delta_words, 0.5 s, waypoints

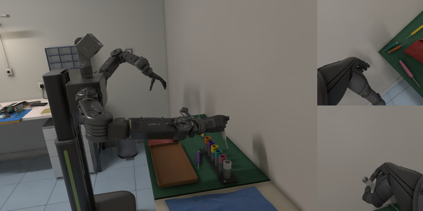R 234 374 834, 56 44 71, 82 -41 -39, 6, tips 15 25 91, 15 49 92, 5 38 53, -8 36 47, -18 34 43. L -31 369 1431, 0 100 0, -99 0 -15, 81, tips 13 10 103, 18 -89 104, 3 -90 105, -11 -90 102, -24 -88 86. Base. Camera 564, -2 32 95, 100 7 0

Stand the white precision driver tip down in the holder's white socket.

R left 6 up 21 near 112 tipaway 32 cw 4 tipleft 5 close 6t500505498i501495498m500500500r500500500l500500500 L right 0 B500500500
